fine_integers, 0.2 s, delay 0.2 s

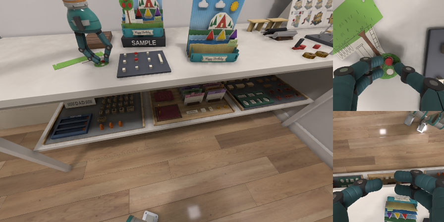R 436 -215 275, 0 0 -100, -48 88 0, 17, tips 0 -18 129, 12 16 131, -12 16 131. L 516 404 19, 1 0 -100, 40 -92 0, 17, tips 0 18 146, 12 -16 146, -12 -16 147. Base. Head 18 50. Camera 181 24 220, 61 20 -77, 31 -95 0
43566,-21539,27506,7718,-30440,64,1654,0,-1752,12926,1151,1605,13102,-1152,1619,13052,51609,40441,1946,-30740,-6356,-126,1665,0,1786,14587,1152,-1626,14640,-1151,-1552,14666,0,0,0,3177,8741

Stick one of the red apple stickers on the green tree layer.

43565,-21531,27527,7719,-30441,64,1653,0,-1698,13011,1152,1654,13131,-1151,1599,13040,51599,40441,3103,-30742,-6359,-133,1717,0,1715,14589,1152,-1639,14630,-1152,-1577,14683,7,3,0,3173,8738
